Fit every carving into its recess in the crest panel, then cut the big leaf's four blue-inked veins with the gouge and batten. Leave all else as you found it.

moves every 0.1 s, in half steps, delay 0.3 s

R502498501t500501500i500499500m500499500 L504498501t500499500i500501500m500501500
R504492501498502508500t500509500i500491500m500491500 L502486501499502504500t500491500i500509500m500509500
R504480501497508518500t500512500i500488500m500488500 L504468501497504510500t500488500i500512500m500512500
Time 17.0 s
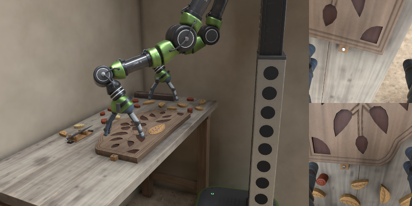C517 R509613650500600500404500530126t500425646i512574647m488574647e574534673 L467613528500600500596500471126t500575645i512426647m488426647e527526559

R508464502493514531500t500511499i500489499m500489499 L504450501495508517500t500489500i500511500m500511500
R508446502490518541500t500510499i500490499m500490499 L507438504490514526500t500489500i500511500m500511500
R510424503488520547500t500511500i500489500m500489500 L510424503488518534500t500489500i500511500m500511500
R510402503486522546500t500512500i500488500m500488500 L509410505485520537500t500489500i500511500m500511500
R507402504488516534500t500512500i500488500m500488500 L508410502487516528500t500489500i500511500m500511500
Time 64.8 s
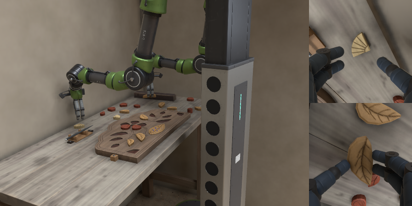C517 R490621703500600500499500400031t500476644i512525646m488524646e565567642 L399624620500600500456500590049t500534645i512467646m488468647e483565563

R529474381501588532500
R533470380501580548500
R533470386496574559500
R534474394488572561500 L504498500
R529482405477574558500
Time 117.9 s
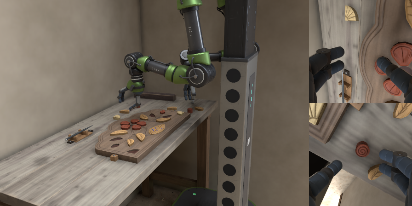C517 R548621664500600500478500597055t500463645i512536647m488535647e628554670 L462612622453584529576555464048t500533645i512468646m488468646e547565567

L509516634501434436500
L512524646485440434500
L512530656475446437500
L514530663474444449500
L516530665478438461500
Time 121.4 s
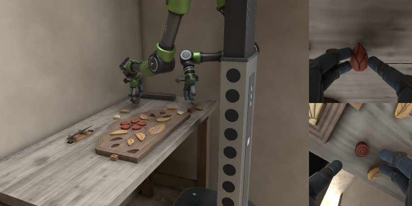C517 R547621664500600500478500597055t500463645i512536647m488535647e628554670 L469627694500600501550499587022t500519645i512480646m488481646e510562606

L485472329498456500500
L485480327498456500500
L485484327498456500500
L486488325498456500500
L486492325498456500500
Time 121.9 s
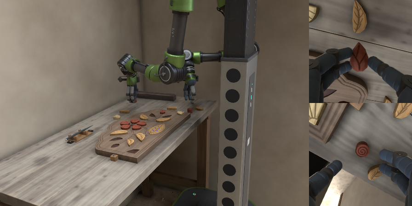C517 R547621664500600500478500597055t500463645i512536647m488535647e628554670 L466619664500600501526499597022t500519645i512480646m488481646e524567583

L486494325498456500500
L486498325498456500500
L485500327498456500500
L485504327498456500500
L485508329498456502500
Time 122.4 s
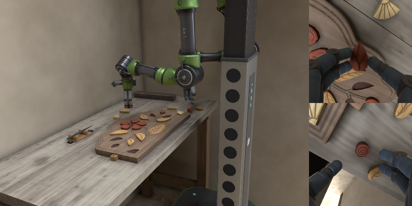C517 R547621664500600500478500597055t500463645i512536647m488535647e628554670 L463617633500600501499499600022t500519645i512480646m488481646e539567573

L485510331498458502500
L485512331498458500500
L483516331498458500500
L483520329496456500500
L483522329496456500500
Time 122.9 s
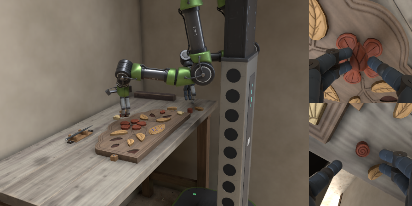C517 R548621664500600500478500597055t500463645i512536647m488535647e628554670 L460618596500600502467498594022t500519645i512480646m488481646e552565579

L483524327496456500500
L486524337498460500500
L488524358498466500500
L492520394498474500500
L495514435
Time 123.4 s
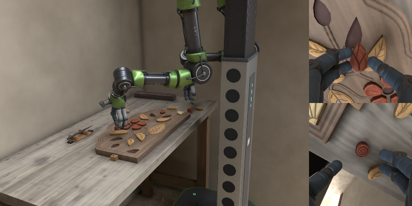C517 R548621664500600500478500597055t500463645i512536647m488535647e628554670 L456622563500600501441499580022t500519645i512480646m488481646e543566586

hold
hold
hold
hold
hold
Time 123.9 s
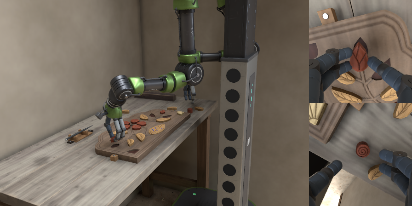C517 R547621664500600500478500597055t500463645i512536647m488535647e628554670 L455625546500600501430499571022t500519645i512480646m488481646e537567584

hold
L500498502
hold
hold
L500500502
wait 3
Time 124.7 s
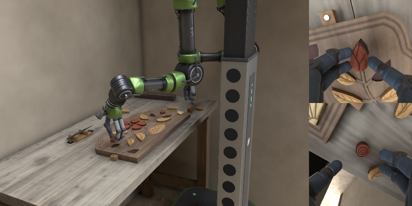C517 R547621664500600500478500597055t500463645i512536647m488535647e628554670 L455625546500600500430500571022t500519645i512480646m488481646e537567584

R500540504500502500500t500504500i500496500m500496500 L500508504
R499576506t500512500i500488500m500488500 L501518506498502500500
R499586506t500512500i500488500m500488500 L501526506
R502568504t500512500i500488500m500488500 L502528504
R502538502t500502500i500498500m500498500 L500528502500502502500
Rt500505499i500496499m500496499 L500526500
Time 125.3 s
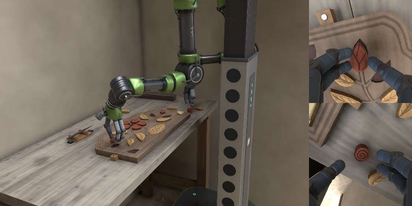C517 R547630664500600500478500598037t500473646i512527647m488527647e627555669 L455627547500600500430500572022t500519645i512480646m488481646e537567584

Rt500502500i500498500m500499500
Rt500504499i500497499m500497499 L502510500500500500500
Rt500506498i500495499m500495499
Rt500507497i500494498m500494498
hold
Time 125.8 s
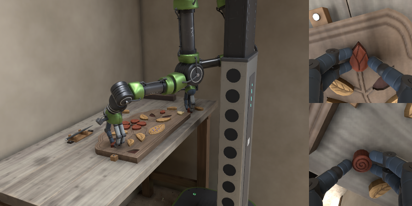C517 R547634664500600500478500598025t500479645i512521646m488521646e626556669 L455631547499600499431500572022t500519645i512480646m488481646e537567584

R500500500t500506498m500494498
Ri500494499
Rm500494499
R498500502
hold
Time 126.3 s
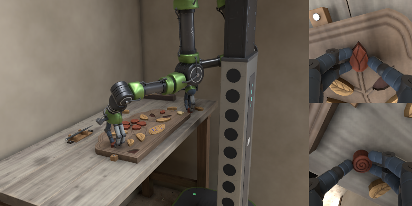C517 R547634665500600500478500598022t500481644i512520646m488520646e626556669 L455631547499600499431500572022t500519645i512480646m488481646e537567584

hold
hold
R500492500 Lt500495499i500505499m500504499
R500480500 Lt500498500i500502500m500501500
R500460500 Lt500501500i500499500m500499500
R496442496500502500500 Lt500502500i500498500m500498500
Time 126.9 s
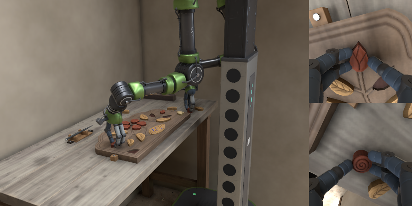C517 R547634665500600500479500598022t500481644i512519646m488520646e625556669 L455631547499600499431500572022t500519645i512480646m488481646e537567584

R472434479500504500500 L500502500t500504500i500496500m500497500
R445432455500508500500 L500494500t500505500i500495500m500495500
R411438430500512500500 L500472500t500513501i500488501m500488501
R387446411500516500500 L500446500t500512501m500488501
R375458397498518500500 L500434500t500507500i500494500m500493500
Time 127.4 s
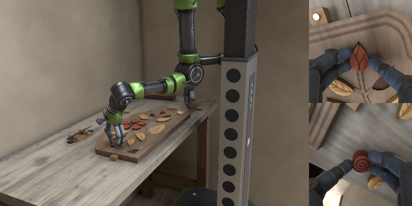C517 R546627664500600500479500598022t500481644i512520646m488520646e627555670 L455631547499600499431500572025t500521644i512479646m488479646e537567584

R369468393498518500500 L502438500t500502500m500498500
R368478390498518500500 L502458500
R366486388498520502500
R366494388498520502500
R366500390498520502500
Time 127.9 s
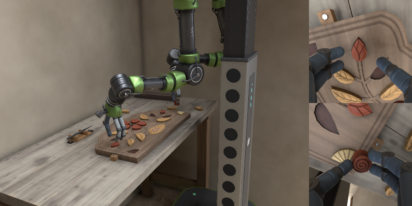C517 R522616646500600501490499600022t500481644i512520646m488520646e601565682 L454622547499600499431500572048t500533645i512468646m488468646e538567584

R365506392498518502500
R367512392500518502500
R367520392500518502500
R371524395500518502500
R386528409500516502500
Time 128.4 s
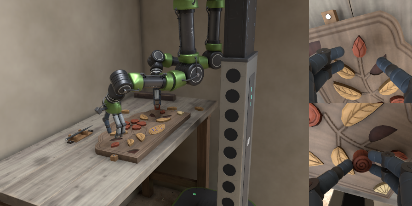C517 R495616624501600500504500600022t500481644i512520646m488520646e572567673 L454620547500600499431500572048t500533645i512468646m488468646e538567584

R406526427498514502500
R441520455
R470510479
R491504495500502502500
hold
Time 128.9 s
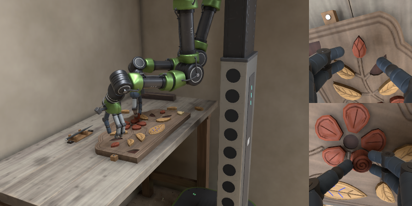C517 R472621605501600501515499599022t500481644i512520646m488520646e550561661 L454620547500600499431500572048t500533645i512468646m488468646e538567584

hold
hold
Rt500505499i500494498m500493498
hold
R504498502 L504498500
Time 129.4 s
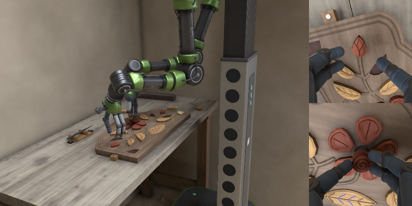C517 R469622603500600500516500599022t500481644i512520646m488520646e549561660 L455620547500600499431500572048t500533645i512468646m488468646e538567584

R506498503
hold
hold
hold
R504512500
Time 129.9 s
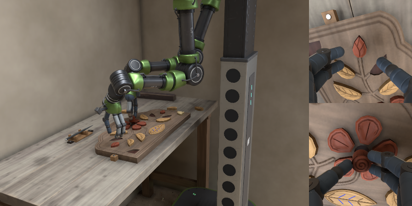C517 R469622603500600500516500599022t500480645i512519646m488519646e549561660 L455620547500600499431500572048t500533645i512468646m488468646e538567584

R506524503500502500500
R506530503
R504530502
R502528502
R502526500
R502518500
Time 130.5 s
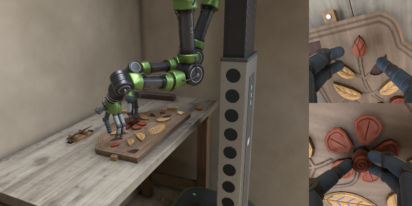C517 R470625603500600500517500599022t500480645i512519646m488519646e549561660 L455620547500600499431500572048t500533645i512468646m488468646e538567584

hold
hold
hold
Rt500504500i500496499m500495499
R504510502t500501500i500498500m500498500
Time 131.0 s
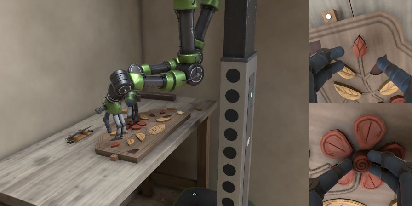C517 R469629603500600500517500599022t500480644i512519646m488519646e549561660 L455620547500600499431500572048t500533645i512468646m488468646e538567584

Rt500499500i500501500m500501500
R506508503t500497500i500502500m500502500
R506506503t500496500i500503499m500503499
R506498503t500495501i500503500m500503500
R506474503t500494501i500503500m500503500
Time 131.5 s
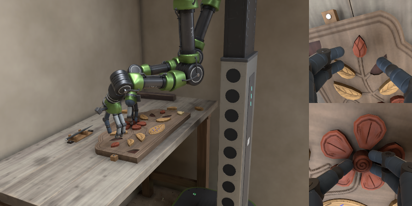C517 R469629603500600500517500599023t500480644i512521647m488521647e548561660 L455620547500600499431500572048t500533645i512468646m488468646e538567584

R507450507i500503500m500503500
R520440535500502500500t500497501m500503500
R540448571500506500500
R558460607500508500500t500499501i500501501
R570468629500510500500
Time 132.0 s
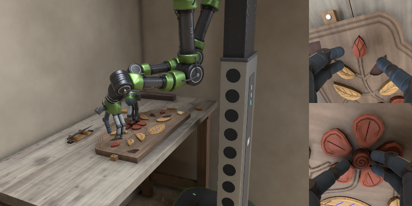C517 R470626603500600500517500599032t500475644i512524646m488524646e549561660 L454620547500600499431500572048t500533645i512468646m488468646e538567584

R575472641502512500500
R578478646502512500500
R580484646502512500500
R580488646500512498500t500499500 L502498500
R580494646500512498500
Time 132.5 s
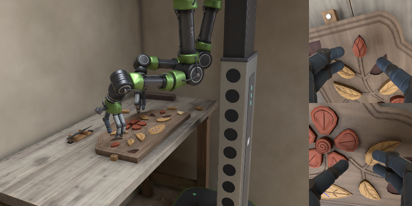C517 R480618623500600500522500598035t500473645i512526647m488526646e565566670 L455620547500600499431500572048t500533645i512468646m488468646e538567584

R580498648502512498500
R580506648502512500500
R580510648502512500500
R578516646502512500500
R578520644502512500500
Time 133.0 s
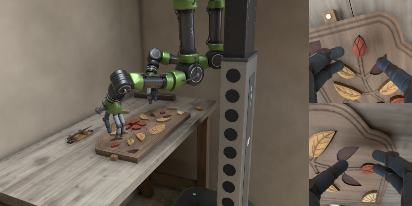C517 R497615655500600500531500595036t500472645i512526647m488526646e590567676 L455620547500600499431500572048t500533645i512468646m488468646e538567584

R577526642502512498500
R573530635502510498500
R565532620502510498500
R555530599
R537522567
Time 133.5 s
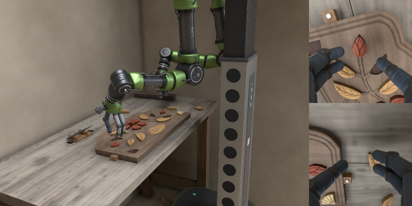C517 R512619684500600500539501592036t500472645i512526647m488526646e599565668 L455620547500600499431500572048t500533645i512468646m488468646e538567584

hold
hold
R502502504500502500500
hold
hold
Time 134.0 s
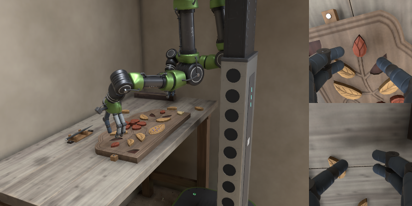C517 R520623699500600500542500591036t500472645i512526647m488526646e597565664 L455620547500600499431500572048t500533645i512468646m488468646e538567584

R502500500
B497501497
B487505490
B472511480
B459517470
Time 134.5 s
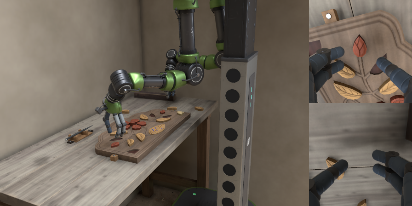C517 R520624699500600500543500590036t500472645i512526647m488526646e597565664 L455620547500600499431500572048t500533645i512468646m488468646e538567584

B451521463
B447523460
B447522461
B452520465
B462516471
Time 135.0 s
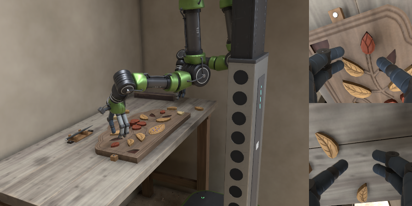C517 R542624689500600500552500586036t500472645i512526647m488526646e617565642 L461619543499600499438500579048t500533645i512468646m488468646e549567570

B475511480
B489505491
hold
hold
hold
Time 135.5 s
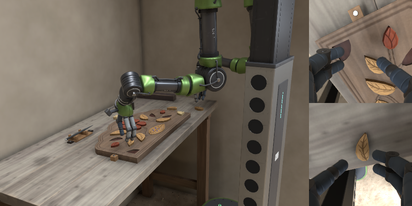C517 R563623673500600500560500580036t500472645i512526647m488526646e630565624 L468620537499600500447500585048t500533645i512468646m488468646e556567557

hold
hold
hold
hold
hold
